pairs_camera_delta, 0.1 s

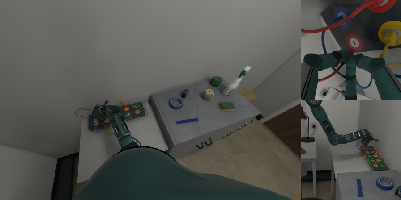R -394 145 781, -54 58 61, 66 74 -12, 4, tips 0 -14 151, -3 -2 146, -12 7 152. Base. Camera 811, 0 -61 -79

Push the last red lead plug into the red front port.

position x=-12 y=+7 z=+12 rotation rx=-3.5 ry=-0.3 rz=-2.9 grip=-4 thumb thumb_x=+0 thumb_y=+13 thumb_z=-7 index index_x=-8 index_y=-5 index_z=-6 middle middle_x=+18 middle_y=-10 middle_z=-11
